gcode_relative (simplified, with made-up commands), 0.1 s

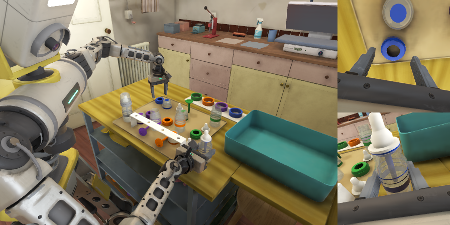R 511 103 53, 71 68 -19, 69 -73 0, 50. L 342 585 56, 0 0 -100, -91 -41 0, 70. Base. Camera 337 -503 603, 4 85 -53, 100 -6 -2

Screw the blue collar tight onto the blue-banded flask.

T1 G91 G1 X0.0 Y0.0 Z0.0 A0.0 B0.0 C0.0 S40.4
T2 G91 G1 X0.2 Y1.0 Z-6.0
